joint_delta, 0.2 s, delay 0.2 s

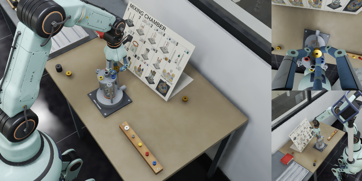R joints -13 17 109 -3 44 122, 426 104 185, 0 0 -100, -29 -96 0, 20, tips 0 -17 146, 16 9 146, -12 13 146. Torso joints 219. Base. Camera -9 -684 1235, 33 49 -81, 82 -57 -1

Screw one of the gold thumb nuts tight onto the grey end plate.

R500496502500503435487t500501500i500499500m501500500 B500500500
